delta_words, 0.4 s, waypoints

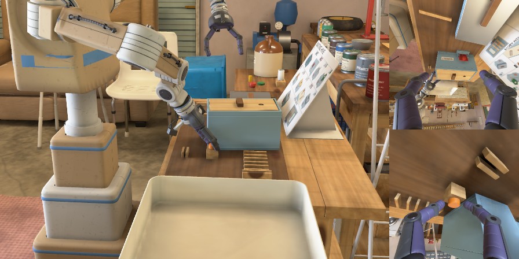R 51 554 1342, 51 83 23, -42 0 91, 37, tips 0 -27 146, 0 26 146. L 107 344 1697, 11 84 -53, 98 0 19, 102, tips 0 60 146, 0 -59 147. Base. Camera 608, 0 35 94, 100 0 0

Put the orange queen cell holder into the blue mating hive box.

R away 1 tipaway 0 close 9t500505500i500495500 L right 0 open 1t500501500i500500500 B500500500
